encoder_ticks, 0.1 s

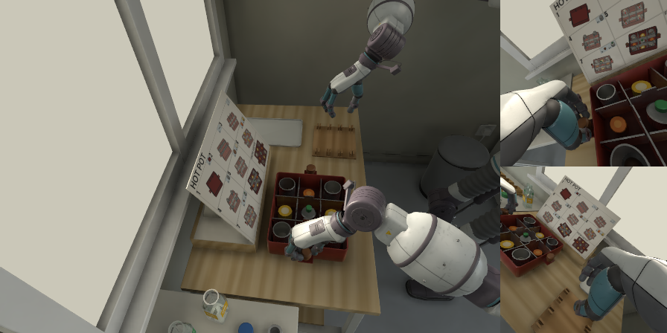R joints 96 54 -93 135 39 -72 73, 555 -97 214, 0 1 -100, 96 27 0, 44, tips 21 26 153, 33 90 154, 9 90 154. L joints 25 43 -9 115 22 -77 39, 639 394 91, 2 1 -100, -96 -27 -2, 21, tips 21 -37 153, 34 -78 154, 9 -79 154. Torso joints 506. Base. Camera 654 819 928, 18 -64 -74, -98 -18 -9
3136,2665,988,3580,2494,1233,2879,44,21,26,153,33,90,154,9,90,154,2328,2541,1943,3356,2298,1172,2492,21,21,-37,153,34,-78,154,9,-79,154,506,0,0,2048

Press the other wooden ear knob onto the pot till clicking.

3137,2667,989,3581,2494,1233,2879,44,21,26,153,33,90,154,9,91,154,2327,2542,1945,3362,2300,1166,2493,6,25,-74,138,30,-59,147,8,-60,146,506,0,0,2048
